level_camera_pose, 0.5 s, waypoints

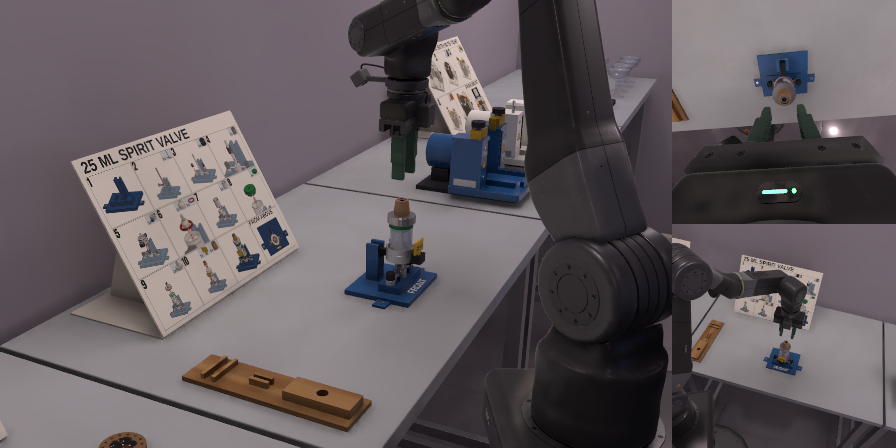R 113 360 1257, -1 100 1, 46 0 89, 36. Base. Camera 578, 0 34 94, 100 0 0
R528590564499600501546500589036 B500500500

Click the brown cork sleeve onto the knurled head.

R528578564500600500546500589036
